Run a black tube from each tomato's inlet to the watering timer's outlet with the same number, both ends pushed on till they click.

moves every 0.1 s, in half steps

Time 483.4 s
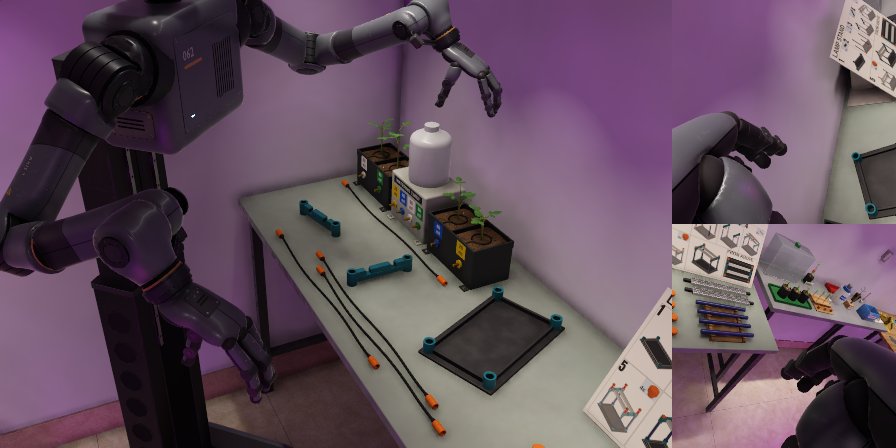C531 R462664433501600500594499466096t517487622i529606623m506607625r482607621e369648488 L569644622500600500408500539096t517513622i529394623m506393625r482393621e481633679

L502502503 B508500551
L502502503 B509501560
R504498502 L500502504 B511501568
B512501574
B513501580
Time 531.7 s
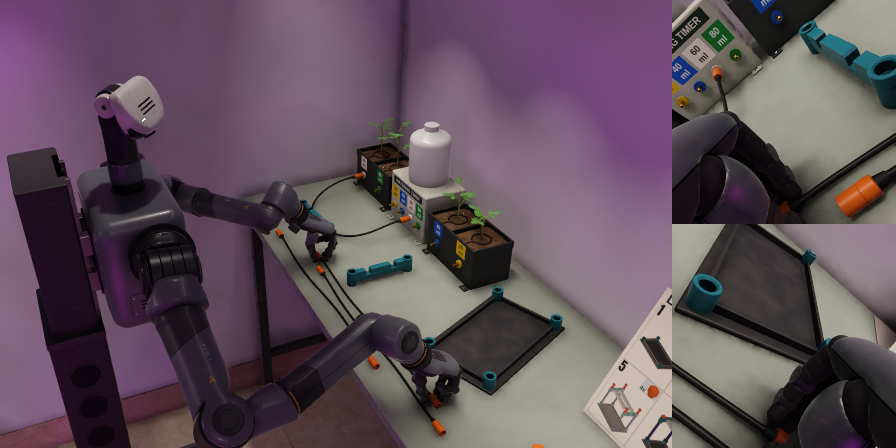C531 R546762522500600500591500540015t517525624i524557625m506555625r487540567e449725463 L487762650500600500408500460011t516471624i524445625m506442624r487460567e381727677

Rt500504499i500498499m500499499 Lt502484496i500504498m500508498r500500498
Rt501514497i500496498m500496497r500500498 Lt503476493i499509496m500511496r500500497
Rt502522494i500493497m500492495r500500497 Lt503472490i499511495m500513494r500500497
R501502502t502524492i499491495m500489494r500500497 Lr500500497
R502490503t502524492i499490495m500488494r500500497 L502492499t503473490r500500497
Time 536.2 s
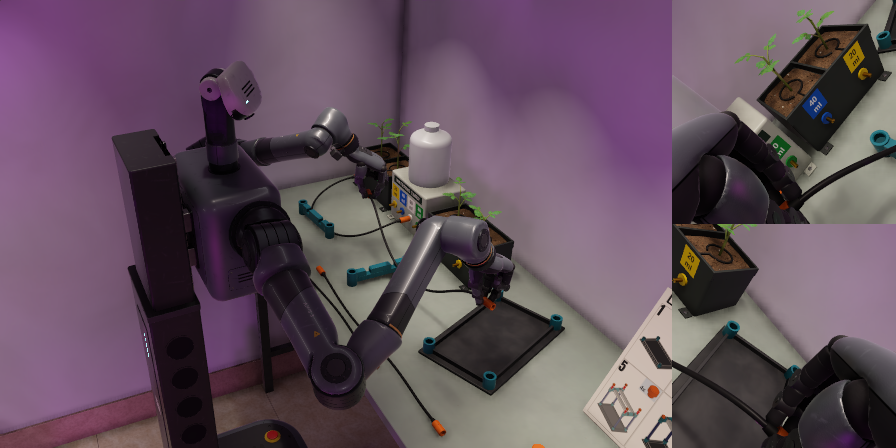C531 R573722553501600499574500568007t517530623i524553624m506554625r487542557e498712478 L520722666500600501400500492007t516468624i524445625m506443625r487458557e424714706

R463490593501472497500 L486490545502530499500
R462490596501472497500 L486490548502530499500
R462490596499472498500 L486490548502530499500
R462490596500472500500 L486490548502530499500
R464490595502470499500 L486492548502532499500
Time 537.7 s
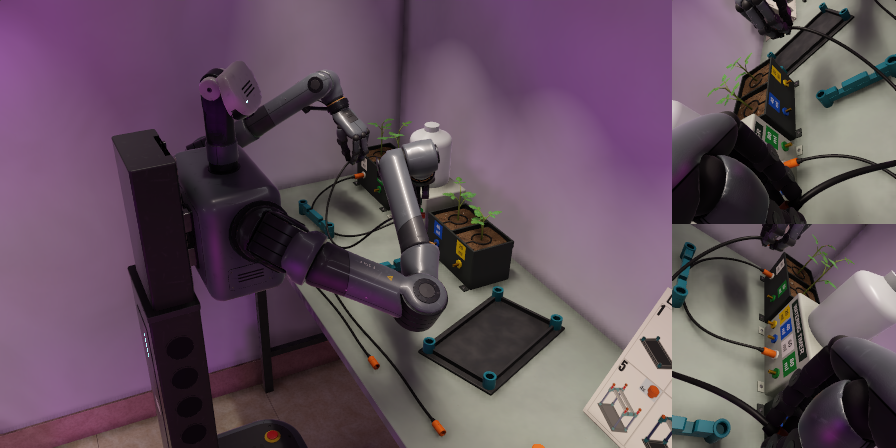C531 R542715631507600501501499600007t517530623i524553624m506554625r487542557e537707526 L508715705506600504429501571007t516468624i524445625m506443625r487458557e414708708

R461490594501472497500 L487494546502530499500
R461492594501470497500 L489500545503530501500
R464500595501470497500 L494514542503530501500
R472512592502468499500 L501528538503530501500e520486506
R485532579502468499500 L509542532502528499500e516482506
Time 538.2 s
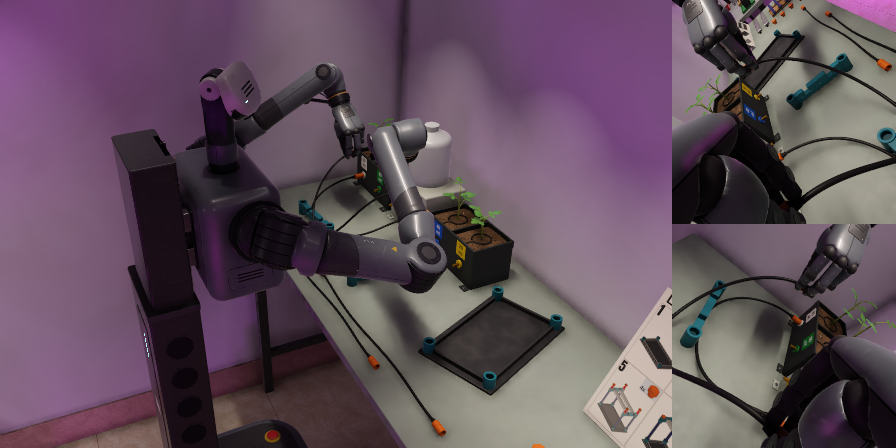C531 R532715657508600502473500596007t517530623i524553624m506554625r487542557e539703551 L506717717507600504452500588007t516468624i524445625m506443625r487458557e420705709

R499552560501470497500 L515550526502526499500
R512562540501474497500 L516554518503520501500
R517562522502480499500 L517550511503516501500
R517552511500486500500 L513538506502512499500
R512536504500490500500 L508526502502506499500
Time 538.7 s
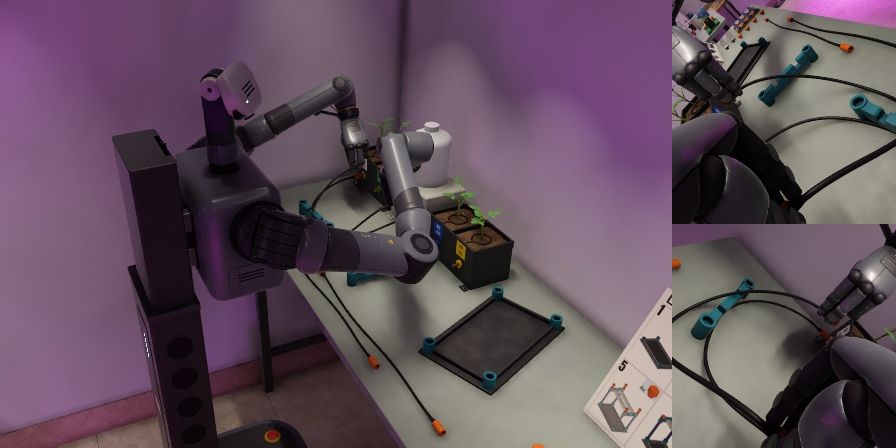C531 R534730668509600503452501588007t517530623i524553624m506554625r487542557e536705561 L511730722509600503469499595007t516468624i524445625m506443625r487458557e426706709

R506518501 L504514500
hold
hold
hold
hold
R501516502t503528490i499486495m500484492r500501500 L503518501500502500500t504470488i499514494m500515493
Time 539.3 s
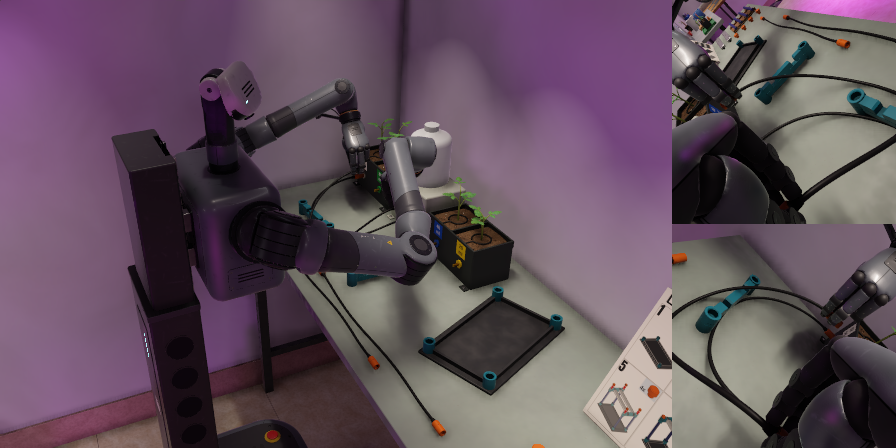C531 R535732668509600504451501587007t517530623i524553624m506554625r487542557e535706561 L511732722509600504470499595007t516468624i524445625m506443625r487458557e427707708

R504538502t503531488i499484494m500483491 L507538503498502501500t504467486i499515494m500516492r500499499
R506558506499500503500t503532487i499483493m500482490 L512560504498500504500i499516493
R507570507498500504500 L517570504t504466485m500517491
R510566508t504533487i499483492m500482490 L519566504499500503500
R513552508499500503500 L520552506
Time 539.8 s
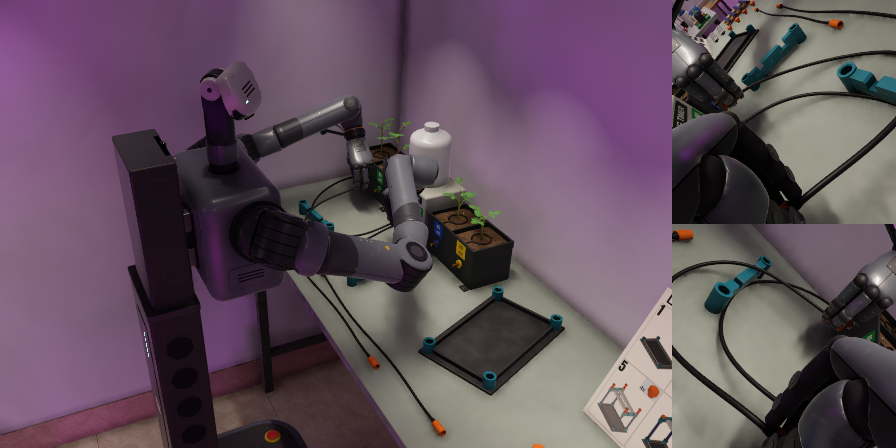C531 R536746669507600503451501587007t517530623i524552625m506554626r486543557e533711562 L514746723507600503470500596007t516467624i524445625m506443625r486457556e431712706

R516532506 L522532507
R519514507 L520514509
R519502507 L519504507500500500500
R516500506i499482492m500481489 L513500506
R513500506501498497500 L512500504502502499500
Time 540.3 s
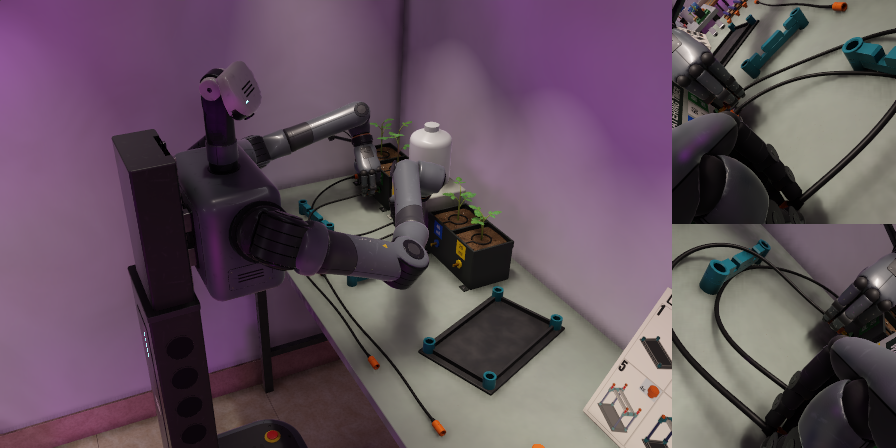C531 R541752672506600503451500587006t517530624i524552625m506554626r486543557e531712565 L520752725506600502471500596007t516467624i524445625m506443625r486457556e438712705

R510500505501496494500 L510500505502504496500
R513500501502494492500 L509500506503506493500
R516498499503494491500 L512500507505506492500
R518498502505496492500 L513498506505506492500
R518498505503496493500 L515498505503504493500
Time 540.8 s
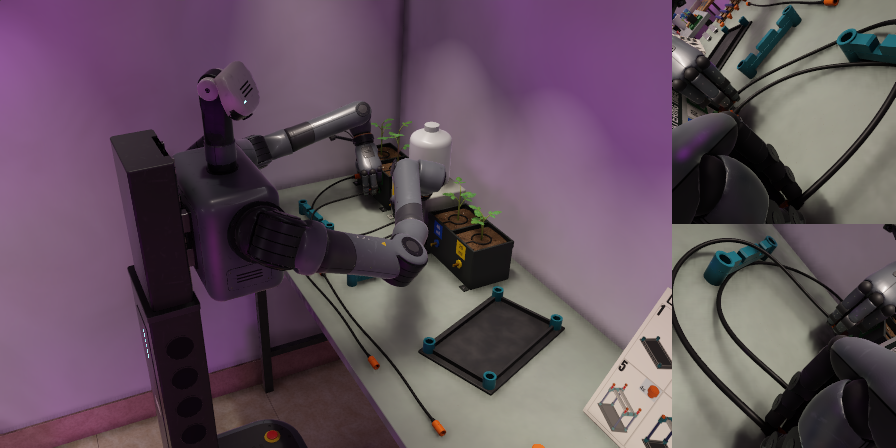C531 R543752673511599505446502584006t517531624i524552625m506554626r486543557e532711566 L521752726511599504475498597007t516467624i524445625m506443626r486457556e439712704

R516500506 L518500502503504493500
R519502507501496497500 L520502501502504496500
R519504504 L518504502
R522506500 L516504506501502497500
R522504500 L516502506
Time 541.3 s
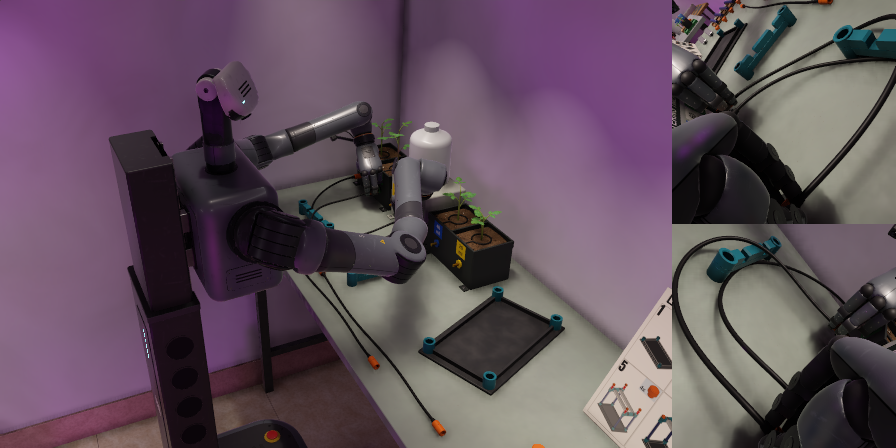C531 R543752673512599506443502582006t519531624i524553625m506553626r486543557e531710567 L522752726513599505478498598006t518466624i524444625m506443625r486457556e440711704

hold
hold
R510502501m500482490 L507500503500500500500
R500500500500500500500t500525491i499488495m500489493r500499502 L498500501t501476490i499512495m500511493r500501502
R500500500t499510497i500504499m500502497r500499505 L498500501t500492497i500500498m500500497r500501505
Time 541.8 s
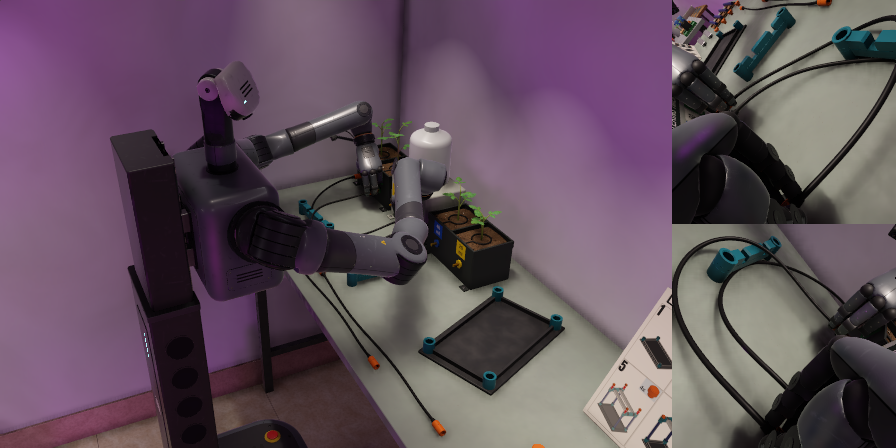C531 R543751673512599506443502582006t519531624i524553625m506553626r486543557e531710566 L522752726513599505479498598007t518467624i524443625m506443625r486457557e439712704

R500500500502500499500t498499499i501512500m500511499r500497507 L498500501501500497500t499504499i501492499m500493499r500503507
R498502497505506492500t498497500i501511499m500511499r500498507 L496500498502494492500t498505500i501492500m500492500r500501506
R492504495508514487500t497496500i501509499m500510500r500499505 L493502497504486483500t498505500i501493500m500493500r500501505
R490506495511516483500i500503499m500504500 L488504496504482481500t498504500i500497500m500497500r500500504
R487504494512516482500t500504500i500497500m500498500 L488504496504482481500t500496500i500503500m500503500
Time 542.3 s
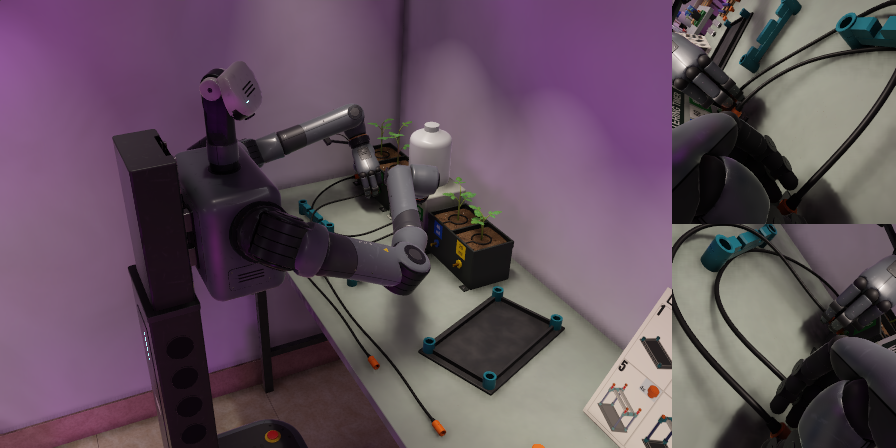C531 R543752672521597510451502587021t516528623i525566624m506565624r487540566e532714561 L521753725522597509470498596021t517472623i525434624m506434624r487459566e430715705

R490504495511516483500t500506501i500497501m500497501 L489504498504484481500
R494506494508514487500t500505500i500497500m500496500 L492504495504486483500i500504500m500504500
R497504495505508492500t500503500i500495500m500496500 L498504497501492490500t500496500i500504500m500505500e470504498
R501502497502504496500t500499500i500495500m500495500 L502502499t500496500i500504500m500499500
R503500498i500495500m500500501 L504500500t500496500i500504500m500499500
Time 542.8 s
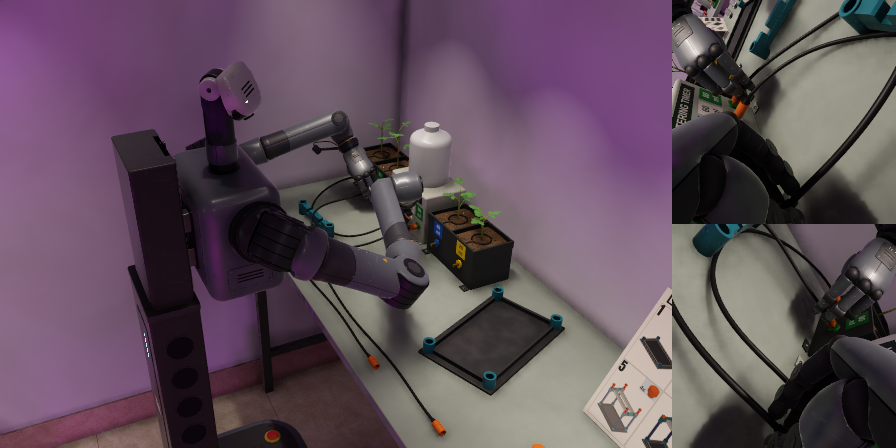C531 R541753671531594514460500591011t516533624i525561625m506560625r487540567e531718556 L520753725532594513461500592010t517466623i525439625m506439625r487459567e420718704

Ri500495500m500501500 Lt500501500i500505500
R504500500i500495500 L503500501i500505500
Ri500495500 L503500501i500505500
Rt501509497i500497498m500495498
R503500501t503523492i499491495m500488495r500500498 L503500501t501489497i500505498m500505498r500500499
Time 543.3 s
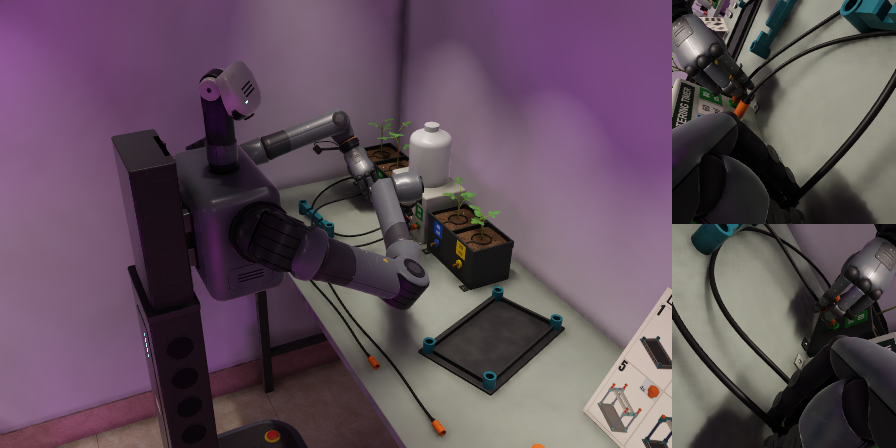C531 R542753671532594514460500592008t517533624i524554625m506560625r487540567e531718556 L520753725531594513461500592009t517467624i524445625m506438625r487459567e421718704

R507500503t503525491i499490495m500488495r500500497 L507500503t502481494i499509496m500509497r500500497
R511500502t503525490i499489495m500488494r500500497 L509500506502500499500m500508497
R522502500499498498500t503527488i499487494m500486493r500500497 L514500510502502499500t502479492i499510495m500509496r500500497
R531502499499496498500t504530486i499485494m500484493r500500497 L520502516502504499500t502476490i499513494m500511495r500500497
R538504499501498497500t504533483i499483492m500483491r500500497 L526502519503504498500t502473488i499515494m500513494r500500497
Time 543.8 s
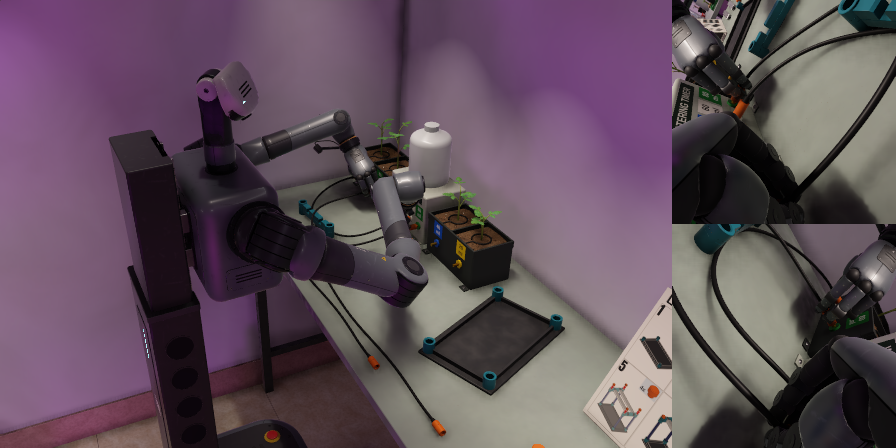C531 R542752671531594514458501591004t518537623i524554624m506560624r487540562e531717556 L521753726532594513462500593004t518462623i524445624m506439624r487459563e423717704

R545504499500498496500t504534482m500482491r500500497 L530502521503502498500t503471486i499517493m500515493r500500497
R552506500i499482491m500481490 L534504523503502498500t503469484i498519492m500517492r500500497
R557508499500502496500r500501497 L532506524503502498500t503468483i498521490m500519491
R556510502 L532506520r500499497
R554512506498504497500 L534508516
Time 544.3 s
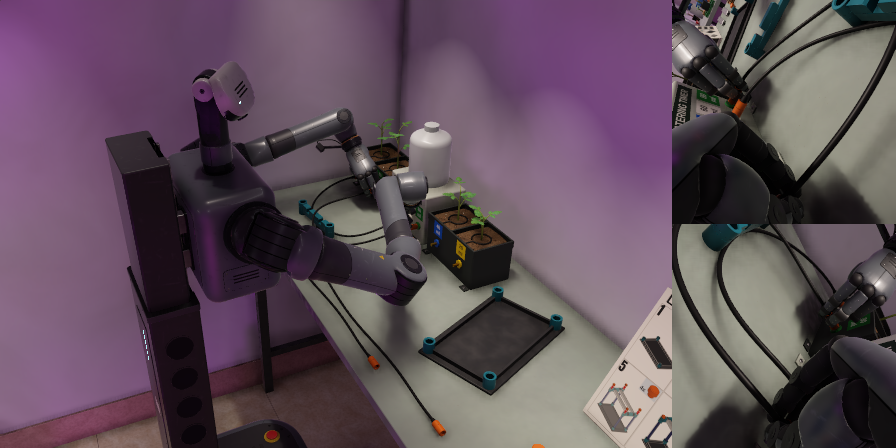C531 R544753671533593516455501589003t520541622i524557625m506562625r487541557e532716556 L522753727533593513466499594002t520459622i524443625m506437624r487459558e427717704

R548510507t502530484r500501499 L535506513
R545506507 L535504513
R545504504 L534502516
R548502500 L534500519
R548504500 L534502519
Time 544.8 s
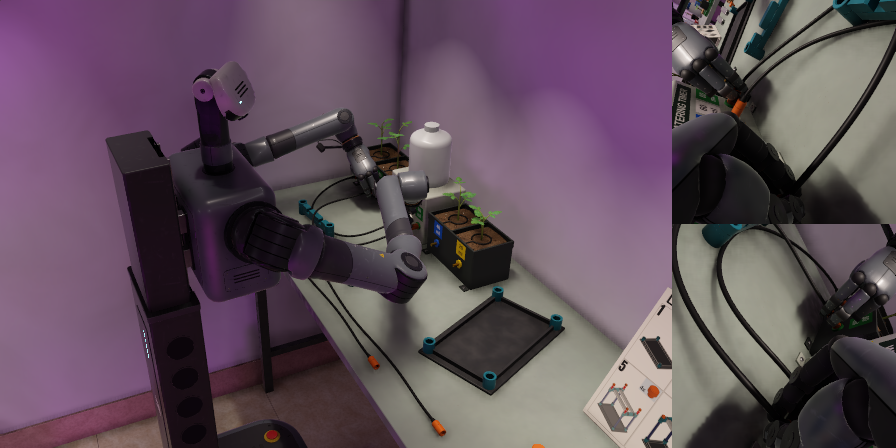C531 R544753672533593515454502589003t521541622i524557625m506562624r487542557e532716557 L522753727532594513466498594002t521459622i524443625m506437624r487458557e427717704

L533504517
R549506502
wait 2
R536504500t501526487i498481492m500481492r500501501 L525502513502498499500t500473486i498520491m500517492r500499500
R524502501502504499500t498511495i499493496m500491496r500499504 L515502509t498489495i499508496m500509497r500500504
R514502500500500500500t497492501i501506499m500502499r500497507e506492494 L509500506500498500500t496509501i501494499m500498500r500500507
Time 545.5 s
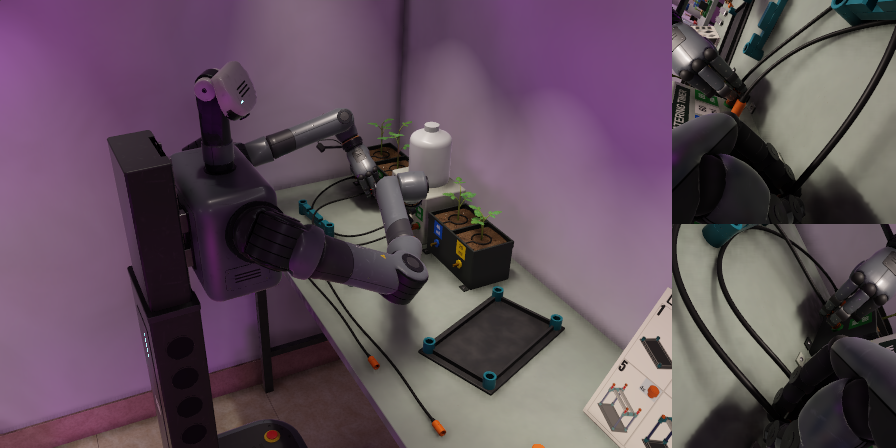C531 R544753671533593515454502589003t521541622i524557625m506562625r486542557e532716556 L522753727533594514467498594002t521459622i524442625m506438624r487458557e426717704

R507500500t496485502i501510500m500506500r500499506 L504500502500500500500t496516501i501490499m500495500r500500507
R503498501t496483502i501510500m500505500r500500506 L500498500t495517502i501489500m500494501r500501505
R494498502500500500500i501507500m500503500r500500504 L494498499t495513501i501493500m500496500r500502504
R489494502500498500500t499496500i500502500 L488494500500498500500t499504500i500498500
R488490503t500500501i500499500 L488494503t500499500i500501500
